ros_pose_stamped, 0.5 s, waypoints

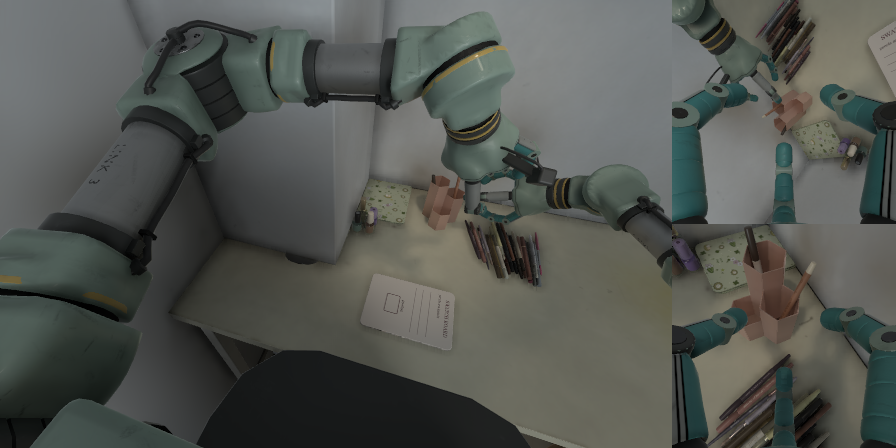R 726 -145 105, 42 70 -58, 65 -67 -35, 72, tips 0 -44 147, 38 22 146, -38 22 146. L 536 -93 281, 43 -39 -81, -86 8 -50, 71, tips 0 43 146, 38 -22 147, -38 -22 147. Head 17 46. Camera 104 22 579, 66 21 -72, 30 -96 0
right_pose: {position: {x: 0.7263, y: -0.1445, z: 0.1054}, orientation: {x: -0.850, y: -0.258, z: -0.339, w: 0.310}}
right_gripper: {position: 0.0718}
right_thumb: {thumb_x: 0.0000, thumb_y: -0.0441, thumb_z: 0.1466}
right_index: {index_x: 0.0379, index_y: 0.0218, index_z: 0.1463}
right_middle: {middle_x: -0.0379, middle_y: 0.0221, middle_z: 0.1461}
left_pose: {position: {x: 0.5364, y: -0.0926, z: 0.2807}, orientation: {x: -0.605, y: 0.734, z: -0.305, w: 0.044}}
left_gripper: {position: 0.0714}
left_thumb: {thumb_x: 0.0000, thumb_y: 0.0435, thumb_z: 0.1464}
left_index: {index_x: 0.0380, index_y: -0.0218, index_z: 0.1468}
left_middle: {middle_x: -0.0380, middle_y: -0.0219, middle_z: 0.1468}
head: {pan: 0.301, tilt: 0.799}

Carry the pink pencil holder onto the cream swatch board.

right_pose: {position: {x: 0.7280, y: -0.1399, z: 0.0971}, orientation: {x: -0.866, y: -0.265, z: -0.288, w: 0.311}}
right_gripper: {position: 0.0719}
right_thumb: {thumb_x: 0.0000, thumb_y: -0.0442, thumb_z: 0.1466}
right_index: {index_x: 0.0381, index_y: 0.0218, index_z: 0.1462}
right_middle: {middle_x: -0.0379, middle_y: 0.0218, middle_z: 0.1460}
left_pose: {position: {x: 0.6893, y: -0.0547, z: 0.1592}, orientation: {x: -0.623, y: 0.717, z: -0.218, w: 0.223}}
left_gripper: {position: 0.0716}
left_thumb: {thumb_x: 0.0000, thumb_y: 0.0439, thumb_z: 0.1466}
left_index: {index_x: 0.0383, index_y: -0.0220, index_z: 0.1468}
left_middle: {middle_x: -0.0383, middle_y: -0.0221, middle_z: 0.1468}
